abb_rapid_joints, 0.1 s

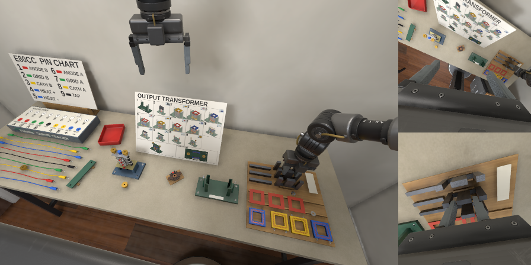R joints 88 27 -126 79 -54 5 -36, 563 -287 71, -1 0 -100, 0 -100 0, 38. L joints 138 17 -125 89 -73 46 169, 538 195 499, 0 0 -100, 24 -97 0, 110. Torso joints 839. Base. Camera 127 16 733, 65 13 -74, 20 -98 0
T_ROB_R: MoveAbsJ [87.7,27.3,-125.5,79.3,-53.8,4.6,-35.8], vmax, fine, tool0;
T_ROB_R: g_MoveTo 37.7;
T_ROB_L: MoveAbsJ [138.1,16.6,-125.3,89.3,-72.8,45.7,169.1], vmax, fine, tool0;
T_ROB_L: g_MoveTo 110.0;
Set_torso [838.7];
Set_base [0.0,0.0,0.0];

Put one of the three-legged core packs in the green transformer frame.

T_ROB_R: MoveAbsJ [86.7,27.1,-125.6,78.7,-53.0,4.1,-36.1], vmax, fine, tool0;
T_ROB_R: g_MoveTo 37.3;
T_ROB_L: MoveAbsJ [138.2,16.7,-125.2,89.5,-72.8,45.7,169.2], vmax, fine, tool0;
Set_base [-0.1,0.0,0.0];
